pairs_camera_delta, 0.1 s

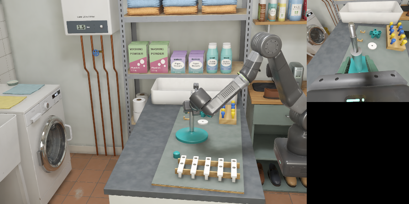R 196 47 1724, -6 29 96, 99 -7 8, 46. Base. Camera 819, -4 -93 -36

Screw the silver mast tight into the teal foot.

position x=-1 y=-17 z=-6 rotation rx=-3.5 ry=-0.2 rz=-0.4 | base forward=+0 left=+0 turn_left=+0.0
